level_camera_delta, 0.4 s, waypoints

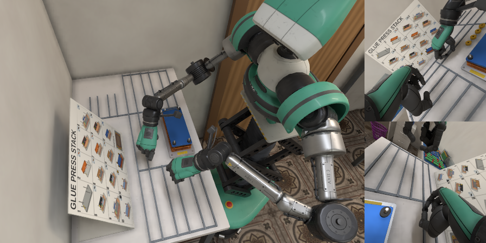R -66 909 541, 0 100 -3, -13 -3 -99, 3, tips 18 34 106, 18 59 108, 6 44 64, -9 41 57, -21 40 52. L 49 827 412, 1 100 1, 100 0 -7, 9, tips 18 -30 107, 18 -64 108, 7 -43 74, -10 -40 66, -21 -39 60. Base. Camera 948, 5 78 62, 100 -6 0

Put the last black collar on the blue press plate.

R514448577500489500497t500505497i501493497m500500499r499501499l500501500 L500500500500500500499t500500500i500500500m500500499r500500500l500500500 B500500500
